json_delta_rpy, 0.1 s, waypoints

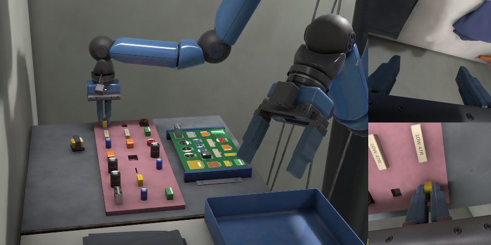R 489 -454 35, 0 0 -100, 93 -36 0, 11. L 607 379 315, 65 20 -73, -7 98 20, 94. Base. Camera 1129 908 700, -52 -75 -41, -83 55 3

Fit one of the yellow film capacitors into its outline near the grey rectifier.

{"right": {"position": {"x": -3.1, "y": 14.0, "z": 35.6}, "rotation": {"roll": 0.0, "pitch": -0.1, "yaw": -0.5}, "grip": 0.10}, "left": {"position": {"x": -0.3, "y": 0.2, "z": -0.7}, "rotation": {"roll": -0.1, "pitch": 0.0, "yaw": 0.0}}, "base": {"forward": 0.4, "left": -0.2, "turn_left": 0.0}}
